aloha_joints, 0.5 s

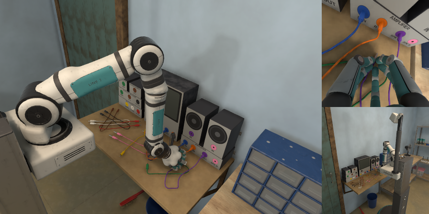R joints 29 60 119 -15 -42 108, 554 -227 36, 66 -17 -73, -45 -87 -20, 15, tips 0 -16 147, 14 -5 146, 9 12 147, -9 13 147, -14 -5 147. Torso joints 894. Base. Camera -96 -623 853, 63 55 -55, 69 -72 7
[0.511, 1.047, 2.069, -0.261, -0.729, 1.884, 0.09, 0.000, -0.016, 0.147, 0.014, -0.005, 0.146, 0.009, 0.012, 0.147, -0.009, 0.013, 0.147, -0.014, -0.005, 0.147, 0.894, 0.000, 0.000, 0.000]

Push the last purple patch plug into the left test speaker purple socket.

[0.509, 1.100, 2.031, -0.256, -0.743, 1.878, 0.10, 0.000, -0.015, 0.146, 0.015, -0.005, 0.146, 0.009, 0.013, 0.147, -0.009, 0.013, 0.147, -0.015, -0.005, 0.147, 0.893, 0.000, 0.000, 0.000]
